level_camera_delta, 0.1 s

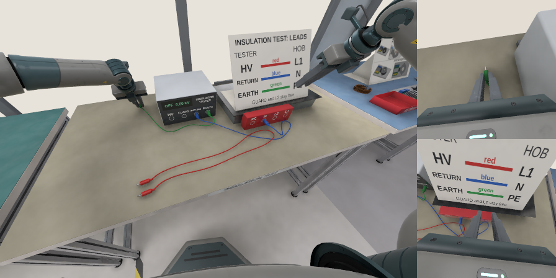R 373 249 533, -16 83 53, 95 0 30, 30. L -369 418 645, -18 84 52, 95 0 32, 13. Base. Camera 453, 0 73 68, 100 0 0

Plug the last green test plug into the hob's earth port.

R500500499 L516456462500501499487 B500500500
